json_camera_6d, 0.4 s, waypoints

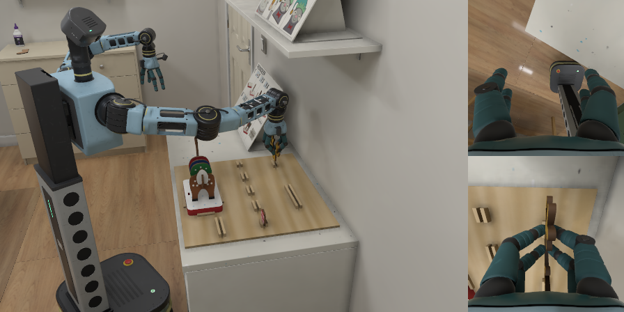R 159 -27 1730, 1 83 56, 98 -13 17, 0, tips 19 -6 130, 19 10 130, -19 8 131, -19 -7 131. L -380 -335 2043, 2 88 47, 62 36 -70, 112, tips 19 66 131, 19 -66 131, -19 -66 131, -19 66 131. Base. Camera 878, -2 -88 -47
{"right": {"position": [0.159, -0.027, 1.730], "rotation": [-0.215, -0.542, 0.812, 0.977, -0.127, 0.173], "gripper": 0.000, "thumb": [0.019, -0.006, 0.130], "index": [0.019, 0.010, 0.130], "middle": [-0.019, 0.008, 0.131], "ring": [-0.019, -0.007, 0.131]}, "left": {"position": [-0.380, -0.335, 2.043], "rotation": [0.782, -0.308, 0.541, 0.623, 0.356, -0.697], "gripper": 0.112, "thumb": [0.019, 0.066, 0.131], "index": [0.019, -0.066, 0.131], "middle": [-0.019, -0.066, 0.131], "ring": [-0.019, 0.066, 0.131]}, "base": [0.000, 0.000, 0.000]}

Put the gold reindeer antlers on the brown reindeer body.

{"right": {"position": [0.077, -0.026, 1.680], "rotation": [-0.729, -0.390, 0.562, 0.683, -0.361, 0.636], "gripper": 0.000, "thumb": [0.019, 0.017, 0.116], "index": [0.019, -0.024, 0.107], "middle": [-0.019, -0.027, 0.104], "ring": [-0.019, 0.028, 0.105]}, "left": {"position": [-0.380, -0.335, 2.043], "rotation": [0.782, -0.308, 0.541, 0.623, 0.356, -0.697], "gripper": 0.112, "thumb": [0.019, 0.066, 0.131], "index": [0.019, -0.066, 0.131], "middle": [-0.019, -0.066, 0.131], "ring": [-0.019, 0.066, 0.131]}, "base": [0.000, 0.000, 0.000]}
